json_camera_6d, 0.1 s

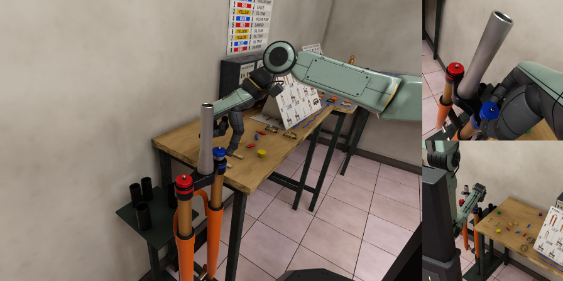R 21 23 596, -5 93 35, -99 -10 12, 18, tips 19 30 148, 20 81 149, 8 54 76, -13 51 67. Base. Camera 622, 3 -88 -48
{"arm": {"position": [0.021, 0.023, 0.596], "rotation": [-0.144, 0.343, -0.928, -0.988, -0.100, 0.116], "gripper": 0.018, "thumb": [0.019, 0.030, 0.148], "index": [0.020, 0.081, 0.149], "middle": [0.008, 0.054, 0.076], "ring": [-0.013, 0.051, 0.067]}, "base": [0.000, 0.000, 0.000]}

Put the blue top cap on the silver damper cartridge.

{"arm": {"position": [0.022, 0.030, 0.599], "rotation": [-0.143, 0.343, -0.928, -0.988, -0.100, 0.116], "gripper": 0.003, "thumb": [0.021, 0.046, 0.144], "index": [0.022, 0.066, 0.145], "middle": [0.008, 0.054, 0.076], "ring": [-0.013, 0.051, 0.067]}, "base": [0.000, 0.000, 0.000]}
